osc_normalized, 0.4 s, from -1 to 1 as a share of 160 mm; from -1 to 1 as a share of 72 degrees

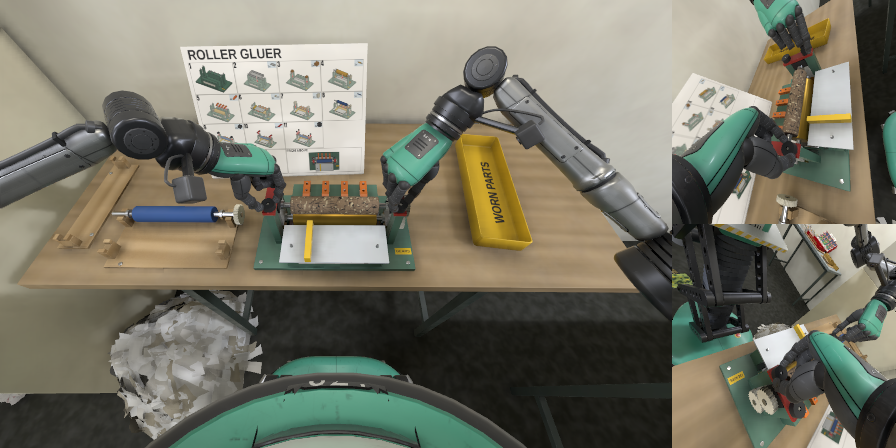R 415 -122 928, 0 1 -100, -56 83 1, 9, tips 15 30 124, 15 64 125, 7 45 63, -10 42 57, -22 41 51. L 416 130 929, 0 0 -100, -56 83 0, 9, tips 16 -31 124, 15 -65 125, 7 -45 63, -10 -41 57, -22 -42 51. Base. Head 0 50. Camera 122 0 1300, 55 0 -83, 0 -100 0

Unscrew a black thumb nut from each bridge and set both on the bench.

[0.000, 0.000, 0.000, 0.000, 0.000, 0.000, 0.70, -0.009, -0.097, 0.015, -0.007, 0.088, 0.015, 0.000, -0.005, 0.008, 0.000, -0.005, 0.011, -0.001, -0.003, 0.008, 0.000, 0.000, 0.000, 0.000, 0.000, 0.000, 0.71, -0.001, 0.092, 0.020, -0.007, -0.089, 0.020, 0.000, 0.007, 0.007, 0.000, 0.000, 0.000, 0.000, 0.000, 0.000, 0.000, 0.000, 0.000, 0.000, 0.000]
